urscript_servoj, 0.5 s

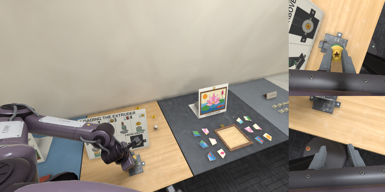R joints 11 60 -101 134 29 -50 -161, 174 -67 144, 31 36 -88, 77 -64 1, 46. L joints 60 61 -101 137 -51 -43 -80, 277 120 194, 21 -23 -95, -74 -67 0, 20. Torso joints 909. Base. Head 14 45. Camera 133 19 822, 68 17 -71, 24 -97 0
servoj([0.1944, 1.0486, -1.7569, 2.3447, 0.5001, -0.8659, -2.8049]) # right
rq_move(148) # right
servoj([1.0393, 1.0655, -1.7558, 2.3953, -0.8929, -0.7459, -1.4006]) # left
rq_move(209) # left
set_torso([0.909])
set_base([0.000, 0.000, 0.0000])
set_head([0.2446, 0.7854])

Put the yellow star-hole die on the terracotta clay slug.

servoj([0.1944, 1.0491, -1.7567, 2.3447, 0.4983, -0.8652, -2.8032]) # right
servoj([1.0083, 1.0535, -1.7724, 2.3540, -0.8298, -0.7582, -1.4639]) # left
rq_move(172) # left
set_head([0.2457, 0.7879])
